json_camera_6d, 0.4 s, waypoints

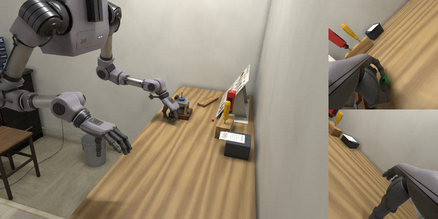R -177 144 839, 28 93 22, 94 -21 -28, 96, tips 15 -12 123, 26 105 124, 5 106 125, -16 106 122, -40 102 103. L 37 65 1423, -3 91 41, -83 -25 49, 11, tips 15 -27 108, 22 -62 109, 5 -44 67, -12 -41 59, -27 -38 54. Base. Camera 658, 3 -91 -41
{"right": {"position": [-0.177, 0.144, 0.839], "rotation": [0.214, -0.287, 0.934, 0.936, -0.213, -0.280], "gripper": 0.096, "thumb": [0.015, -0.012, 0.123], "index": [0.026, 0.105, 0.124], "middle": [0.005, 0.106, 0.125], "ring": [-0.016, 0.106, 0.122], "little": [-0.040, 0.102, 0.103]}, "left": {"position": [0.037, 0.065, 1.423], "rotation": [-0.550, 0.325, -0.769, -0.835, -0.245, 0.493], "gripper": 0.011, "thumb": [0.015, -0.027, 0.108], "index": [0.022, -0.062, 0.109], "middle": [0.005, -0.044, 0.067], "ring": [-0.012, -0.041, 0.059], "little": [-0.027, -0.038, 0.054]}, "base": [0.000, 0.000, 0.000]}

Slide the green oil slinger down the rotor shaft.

{"right": {"position": [-0.177, 0.144, 0.839], "rotation": [0.214, -0.287, 0.934, 0.936, -0.213, -0.280], "gripper": 0.096, "thumb": [0.015, -0.012, 0.123], "index": [0.026, 0.105, 0.124], "middle": [0.005, 0.106, 0.125], "ring": [-0.016, 0.106, 0.122], "little": [-0.040, 0.102, 0.103]}, "left": {"position": [0.043, -0.014, 1.392], "rotation": [-0.822, 0.212, -0.529, -0.569, -0.354, 0.742], "gripper": 0.000, "thumb": [0.016, -0.029, 0.107], "index": [0.022, -0.059, 0.108], "middle": [0.005, -0.044, 0.067], "ring": [-0.011, -0.041, 0.059], "little": [-0.027, -0.038, 0.055]}, "base": [0.000, 0.000, 0.000]}
